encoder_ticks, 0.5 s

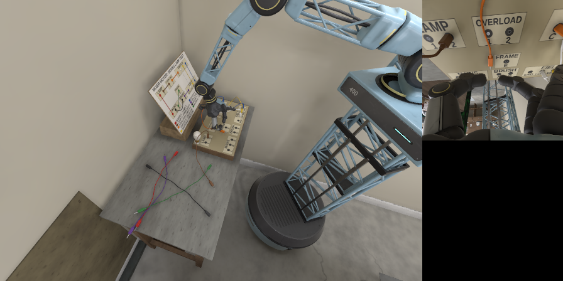R joints 38 76 0 83 -5 47 96, 509 -374 905, -37 22 -90, -63 -77 7, 22, tips 0 -24 158, 30 125 157, 0 22 160, -30 125 157. Torso joints 847. Base. Camera 820 333 1732, -20 -58 -79, -96 26 6
2485,2910,2053,2990,1988,2584,3144,22,0,-24,158,30,125,157,0,22,160,-30,125,157,847,0,0,2048

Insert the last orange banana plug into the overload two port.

2493,2925,2058,2971,1993,2598,3135,22,0,-24,158,30,125,157,0,21,160,-30,125,157,847,0,0,2048
